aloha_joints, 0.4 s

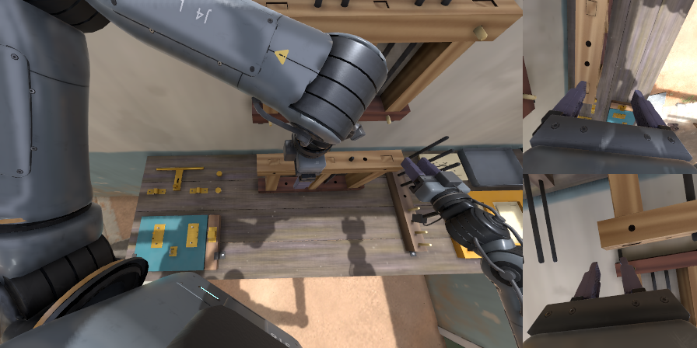R joints 29 65 -33 113 -28 -16 74, 604 -268 329, 79 44 -42, -48 88 0, 37. L joints 126 15 -108 111 -69 29 -53, 400 26 392, 0 0 -100, -86 -51 0, 81. Torso joints 556. Base. Camera 207 26 812, 30 16 -94, 48 -88 0
[2.201, 0.256, -1.878, 1.944, -1.212, 0.514, -0.918, 0.87, 0.499, 1.141, -0.575, 1.974, -0.495, -0.274, 1.297, 0.40, 0.556, 0.000, 0.000, 0.000]

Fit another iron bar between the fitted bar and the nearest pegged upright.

[2.200, 0.255, -1.879, 1.944, -1.212, 0.513, -0.918, 0.87, 0.455, 1.172, -0.545, 1.884, -0.382, -0.484, 1.382, 0.40, 0.557, 0.000, 0.000, 0.000]
